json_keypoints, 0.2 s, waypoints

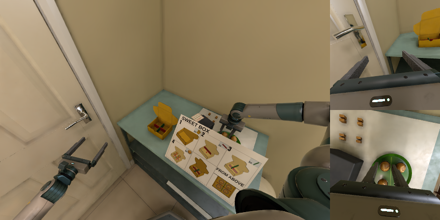R 475 -586 49, 10 -14 -99, -83 -55 0, 50. L 625 239 131, 87 -46 -18, -48 -87 -11, 128. Base. Camera 132 -27 755, 69 -23 -69, -32 -95 0
{"right": {"points": [463.6, -568.8, 166.8, 504.6, -566.3, 48.8, 446.2, -605.2, 48.5]}, "left": {"points": [520.8, 293.8, 152.7, 589.5, 174.4, 122.6, 660.8, 303.1, 139.2]}, "base": [0.0, 0.0, 0.000]}

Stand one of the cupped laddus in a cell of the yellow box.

{"right": {"points": [463.8, -568.1, 166.5, 503.6, -566.4, 48.5, 447.7, -603.7, 48.2]}, "left": {"points": [520.7, 293.6, 152.5, 589.5, 174.2, 122.5, 660.8, 302.9, 139.2]}}
